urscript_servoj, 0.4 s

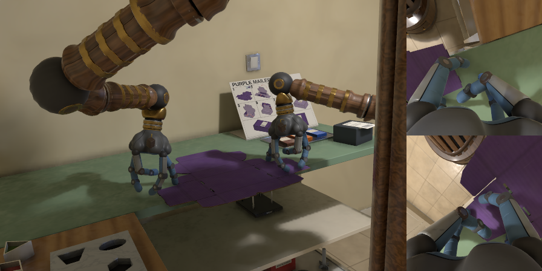R joints 49 32 -82 105 42 -116 46, 532 -143 876, -21 0 -98, 98 -1 -21, 90, tips 0 34 122, 27 0 179, 6 143 159, -27 0 179. L joints 55 66 -104 97 60 -99 -14, 608 359 893, -16 28 -95, -46 82 33, 84, tips 0 -35 122, 28 0 179, -2 -139 161, -28 0 179. Torso joints 464. Base. Camera -370 563 1299, 89 -38 -25, -41 -91 -9
servoj([0.8568, 0.5611, -1.4230, 1.8299, 0.7389, -2.0162, 0.7977]) # right
rq_move(138) # right
set_thumb([0.000, 0.034, 0.122]) # right
set_index([0.027, 0.000, 0.179]) # right
set_middle([0.006, 0.143, 0.159]) # right
set_ring([-0.027, 0.000, 0.179]) # right
servoj([0.9563, 1.1524, -1.8121, 1.6853, 1.0404, -1.7199, -0.2368]) # left
rq_move(145) # left
set_thumb([0.000, -0.035, 0.122]) # left
set_index([0.028, 0.000, 0.179]) # left
set_middle([-0.002, -0.139, 0.161]) # left
set_ring([-0.028, 0.000, 0.179]) # left
set_torso([0.464])
set_base([0.000, 0.000, 0.0000])

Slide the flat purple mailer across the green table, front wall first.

servoj([0.9035, 0.6567, -1.5338, 1.9116, 0.8522, -1.9913, 0.8438]) # right
rq_move(146) # right
set_thumb([0.000, 0.033, 0.121]) # right
set_middle([-0.003, 0.138, 0.161]) # right
servoj([0.9363, 1.1836, -1.8027, 1.7024, 1.0555, -1.7372, -0.2802]) # left
rq_move(146) # left
set_middle([0.004, -0.139, 0.160]) # left
set_base([0.000, 0.000, 0.0008])
